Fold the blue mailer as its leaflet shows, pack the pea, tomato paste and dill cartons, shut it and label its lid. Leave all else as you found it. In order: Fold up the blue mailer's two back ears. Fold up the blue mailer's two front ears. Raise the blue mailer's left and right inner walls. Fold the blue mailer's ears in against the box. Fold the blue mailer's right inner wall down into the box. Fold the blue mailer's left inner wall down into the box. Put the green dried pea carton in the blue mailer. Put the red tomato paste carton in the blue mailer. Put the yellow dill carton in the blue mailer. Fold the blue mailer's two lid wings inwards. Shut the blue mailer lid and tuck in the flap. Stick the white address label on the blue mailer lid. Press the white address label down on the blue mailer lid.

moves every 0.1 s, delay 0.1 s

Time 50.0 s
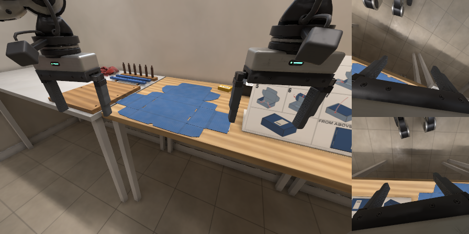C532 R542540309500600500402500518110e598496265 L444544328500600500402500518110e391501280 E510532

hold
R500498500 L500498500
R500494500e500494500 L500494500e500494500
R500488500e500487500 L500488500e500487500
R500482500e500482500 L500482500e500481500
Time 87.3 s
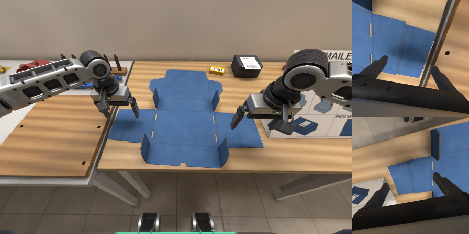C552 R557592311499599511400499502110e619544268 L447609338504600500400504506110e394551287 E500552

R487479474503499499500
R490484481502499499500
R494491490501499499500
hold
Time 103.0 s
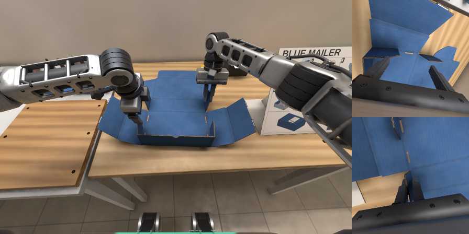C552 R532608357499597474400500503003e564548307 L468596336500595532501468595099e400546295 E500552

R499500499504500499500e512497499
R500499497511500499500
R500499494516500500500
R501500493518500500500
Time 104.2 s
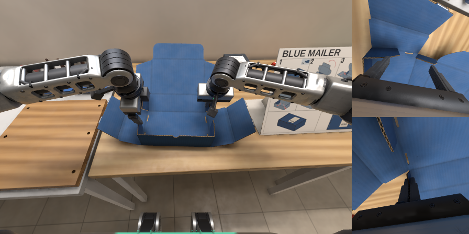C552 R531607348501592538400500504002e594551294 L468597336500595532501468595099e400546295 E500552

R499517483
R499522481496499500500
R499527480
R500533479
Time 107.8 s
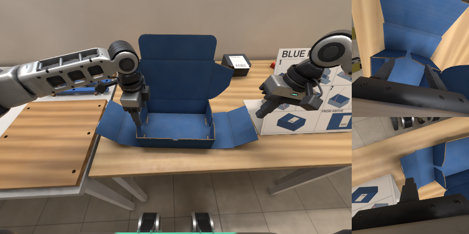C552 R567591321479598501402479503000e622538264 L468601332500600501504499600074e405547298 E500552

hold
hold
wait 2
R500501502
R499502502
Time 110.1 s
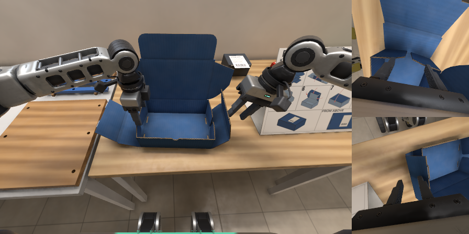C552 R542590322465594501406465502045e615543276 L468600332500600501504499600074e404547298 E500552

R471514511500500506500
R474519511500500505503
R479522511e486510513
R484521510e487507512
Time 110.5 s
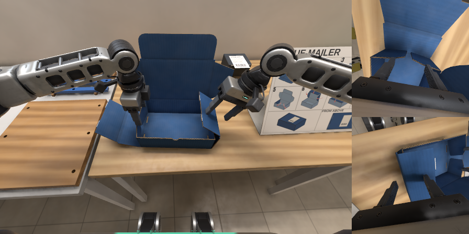C552 R530596326457591501410457502065e609548282 L468600332500600501504499600074e404547298 E500552

R487513508
R489506506
R493503505502501496500
R497505503504502492500
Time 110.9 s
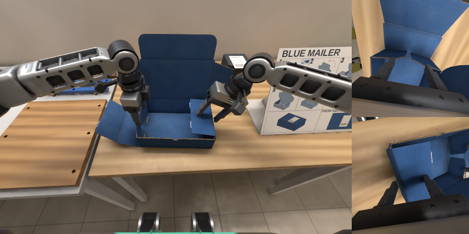C552 R525600329458591502409458502065e605549286 L468601332500600501504499600074e404547298 E500552

R498506503505502490500
R498506503505502490500 L499512499498500500497
R499506503506502491500 L500512497497500500500
R500507503506502491500 L500512496496499500494
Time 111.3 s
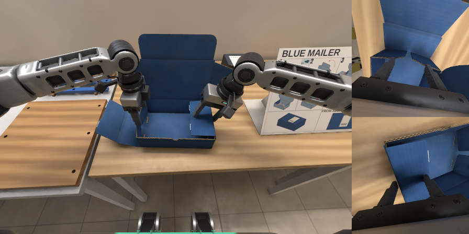C552 R524602330471595510404471502065e602549289 L468601332500600501504499600070e405547298 E500552

R500507503506502490500 L500512495495499500500
R500506503506502490495 L500512496
R501507503506501491500
R501508504507500492500
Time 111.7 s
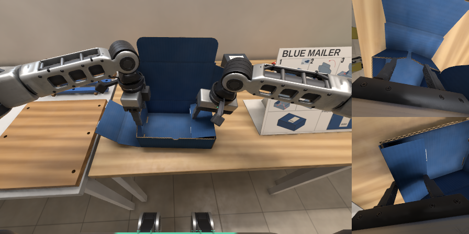C552 R524604331486597520401485503060e598549292 L468601332500600498503502600066e405547298 E500552

R502510504507501492500
R503510504507501492486
R504511504511501493500
R503513505515500495490 L499512497497500499500
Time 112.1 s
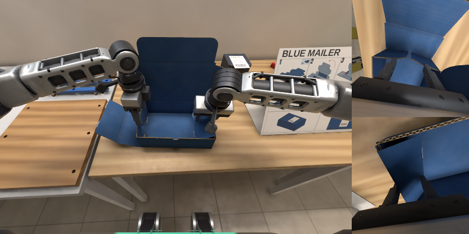C552 R526608332498595531400497503047e595550294 L468601332499600498503502600066e405547298 E500552

R507514505517500497490
R508513504515500500490e508508491
R509511502509500500478e509503492
R510511501
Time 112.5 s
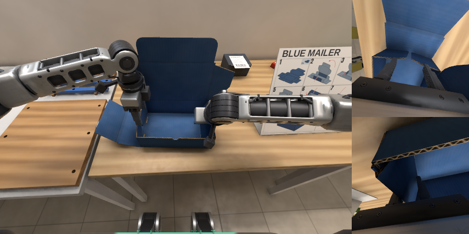C552 R529612334502585553400500503020e598553291 L468601332500600498503502600066e405547298 E500552

R505509501499500500492
hold
hold
hold
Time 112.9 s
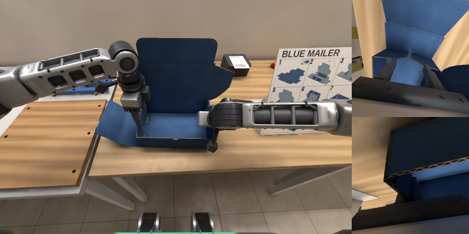C552 R530613334501584554400500503010e599553290 L468601332500600498503502600066e405548298 E500552

R502506501499500500497
hold
hold
hold
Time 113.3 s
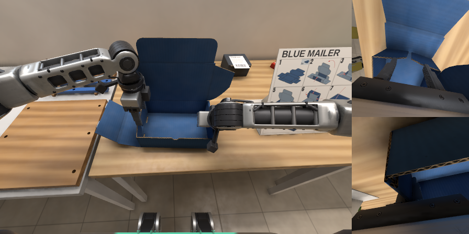C552 R530613333501584554400500503009e599553290 L468601332500600498503502600066e405548298 E500552

hold
hold
hold
R501507501
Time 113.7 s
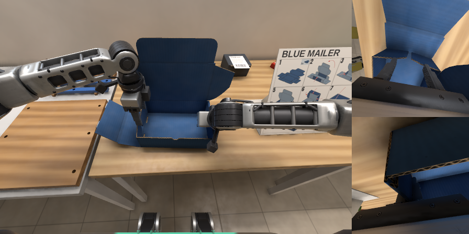C552 R530613333501584554400500503009e599553290 L468601332500600498503502600066e405548298 E500552

R501509501
R501512501
R501516501
R501519501
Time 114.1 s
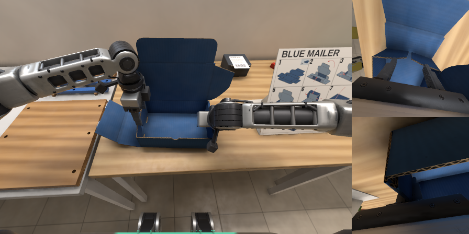C552 R530613334501584554400500503009e599554290 L468601332500600498503502600066e405548298 E500552

R502521501
R502522500497500500500
R502523500
R501523500
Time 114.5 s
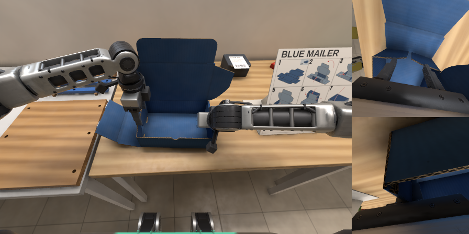C551 R530614334502583555400500503009e599554290 L468601332500600498503502600066e405548298 E500552

R501523500
hold
R501522501498500500503 L500509497
L500492495
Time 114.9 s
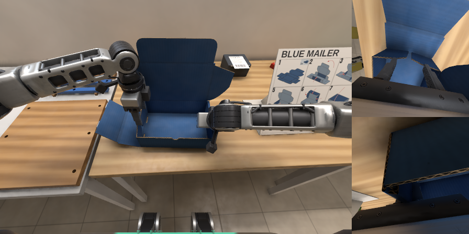C551 R530615334502584554400500503010e599555290 L468601332500600498503502600066e405548298 E500552

R501520501 L496474492498499500497
R500502502500500500500 L500505505500500500500
R500502502500500500503
R500502503501500500497 L502511503499500500497
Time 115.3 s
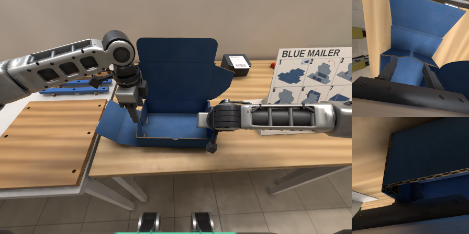C552 R530614333502585553400501503012e599554289 L468601331500600496503504600063e405547297 E500552

hold
L500501500500500500497
hold
L500501500500500500497
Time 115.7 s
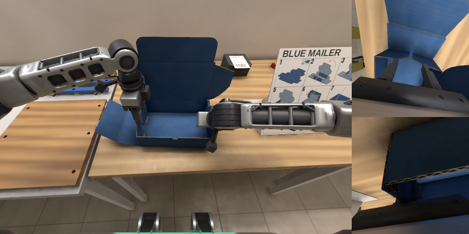C552 R530614334502585553400501503010e598554289 L468601331500600496503504600057e405548297 E500552

hold
L500501500500500500497
hold
L500501500500500500497
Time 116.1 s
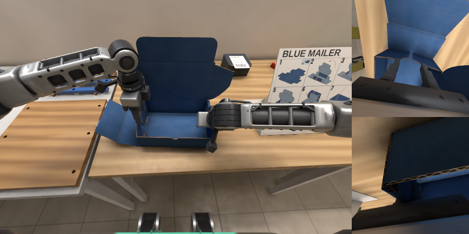C552 R530615334502585553400501503010e598554289 L468601331500600496503504600051e405548297 E500552

hold
L500501500500500500497
hold
L500501501500500500497
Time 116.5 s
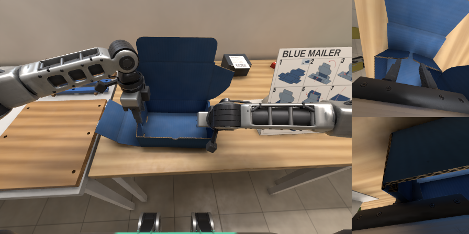C552 R530615334502585553400501503010e598554289 L468601331500600496503504600045e405548297 E500552

hold
L501500500500500500497
hold
L500500500500500500497
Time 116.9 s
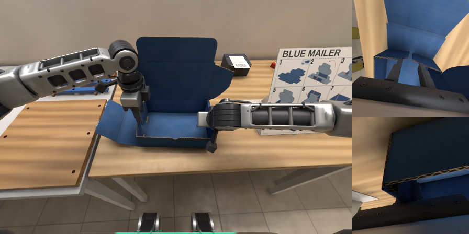C552 R530615334502585553400500503010e599554289 L468601331500600496503504600039e405548297 E500552

hold
L500501500500500500497
hold
L500501500500500500497
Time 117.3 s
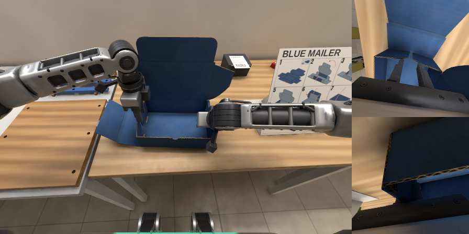C552 R530615334502585553400500503010e599554289 L468601331500600497503503600033e405548297 E500552

hold
L500500500500500500497
hold
L500500501500500500497
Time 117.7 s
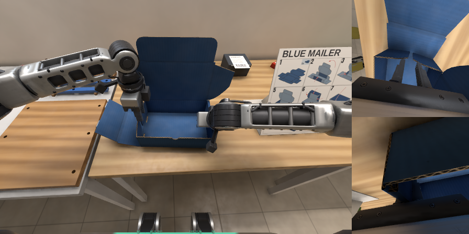C552 R530615334502585553400500503010e599554289 L468601331500600497503503600027e405548297 E500552

hold
L500500500500500500497
hold
L500501500500500500497
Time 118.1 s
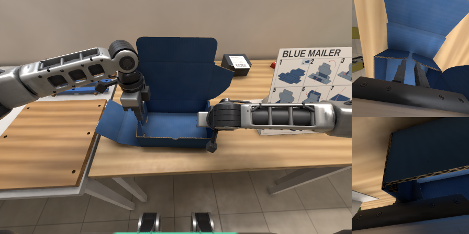C552 R530615334502585553400500503010e599554289 L468601331500600497503503600021e405548297 E500552

hold
L500501500500500500497
L500500500
L500500500500500500497
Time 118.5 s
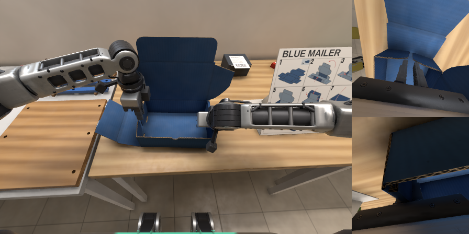C552 R530615334502585553400500503010e599554289 L468601331500600497503503600015e405548297 E500552

hold
L500500501500500500497
hold
L500500500500500500497
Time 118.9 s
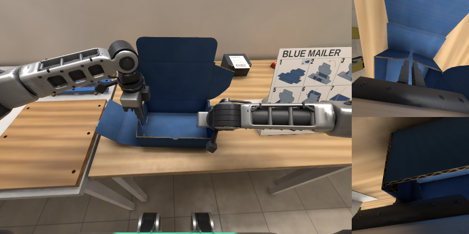C552 R530615334502585553400500503010e599554289 L468601331500600497503503600009e405548297 E500552

hold
R500503500500500500497 L500500500500500500540
R500505499500500500508 L500488499500500500540
R501509499 L500468496499500500497
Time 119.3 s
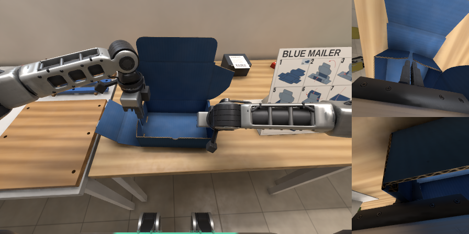C552 R530615334502585553400500503009e598554289 L468601331500600497503503600035e405547297 E500552

R501511498 L487468496500495500497
L466485497500487501497
L466497499499474501497
L484500500499461501497e489498492
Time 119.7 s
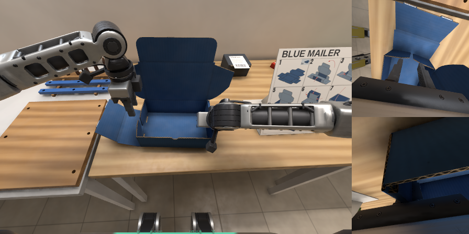C552 R530615334502585553400500503010e599555289 L459590329500600497488503599020e397543293 E500552

L497501500500453502497e497499498
L500501501500451502497
L500500501500450502497
L500500501500450502497
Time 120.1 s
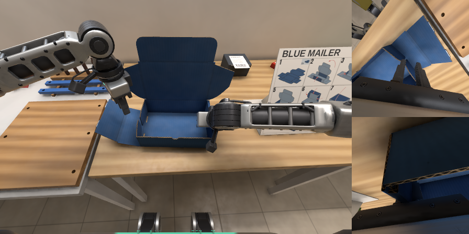C552 R530615334502585553400500503010e599554289 L457590329500600497427502569030e397544293 E500552

L487500500500458502497
L467500500500471501500
L453500499500479500500
L450499499500481500497e472491471
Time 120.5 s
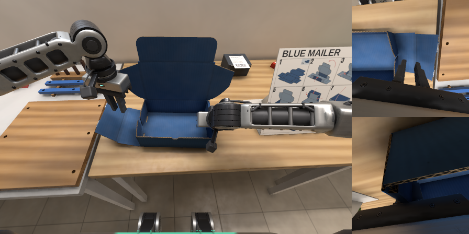C552 R530615334502585553400500503010e599554289 L447590329500600497402500520021e389544285 E500552

L459504501499486497500
L473511506500494491497
L481516508502499488500
L483516509502500487497
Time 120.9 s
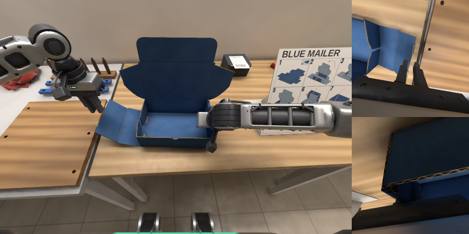C552 R530615334502585553400500503010e599555289 L432593330509600497400509503015e381543275 E500552

L487512507502500490500
L494505504501500495497
hold
L501501501500500500497
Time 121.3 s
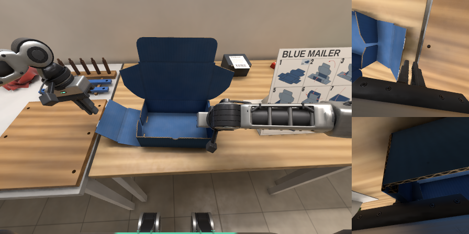C552 R530615334502585553400500503010e599555289 L427597332521598499402521504009e379543271 E500552

hold
L501501500500500501497
L500500500
L501502501500500500500
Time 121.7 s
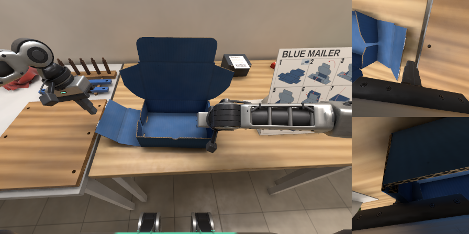C552 R530615334502585553400500503010e599555289 L427597332521598500402521504000e379544271 E500552

L503510501500500498500
L508517501499500496500
L516513501499500495500
L524504500500501495500
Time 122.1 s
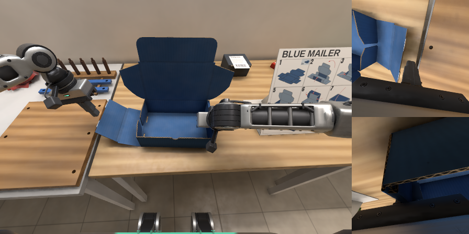C552 R530615334502585553400500503010e599555289 L430602332524597499403524503000e380546272 E500552

L529491500500500496500
L530482500500500498500
L529478500
L530478500500500499522
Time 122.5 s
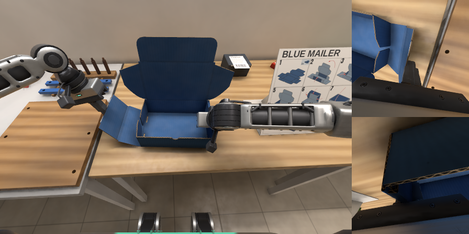C552 R530615334502585553400500503010e599555289 L442597332529596499404529504000e383546276 E500552

L534483500500500496500e510498515
L537490499499500494526e510499514
L535499499499500493500e511505512
L532507500500500493517
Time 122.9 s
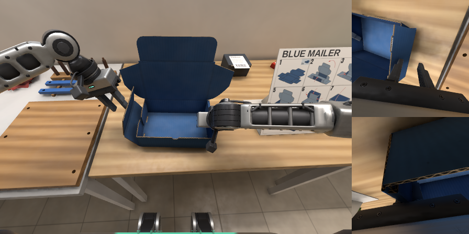C552 R530615334502585553400500503010e599555289 L457590331534594499406534504044e387547282 E500552

L529514500500500494500
L525518500500500495504
L520521500
L516521499
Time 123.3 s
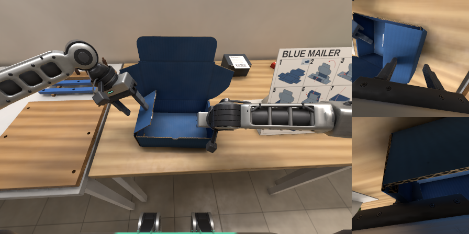C552 R530615334502585553400500503010e599555289 L469596331542591499409542503065e392552285 E500552

L513513500
L511504500500500501500
L507503501502500505500
L504505502505499508500
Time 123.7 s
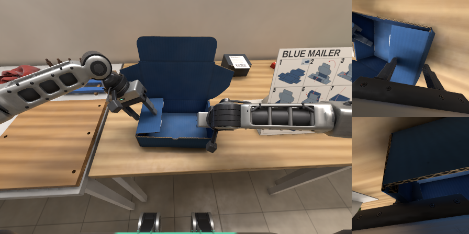C552 R530615334502585553400500503010e599555289 L474600331541591499409541503065e395554288 E500552

L502505503506498509500
L501505503506498509500
L501506503506498509500
L501507503507498509500
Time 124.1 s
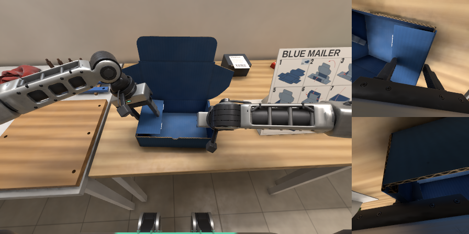C552 R530615334502585553400500503010e599555290 L475602332529595509404528504065e398553290 E500552

L500507504507498509500
L500507504507498509494
L499508503507499508500
L500508503507500507500
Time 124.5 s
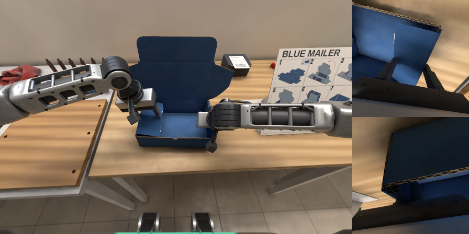C552 R530615334502585553400500503010e599555290 L474605333515597520401514504060e401553293 E500552

L500509503507500507500
L498510504508499507486
L495513505512499506500
L498515505516500504490e498507496
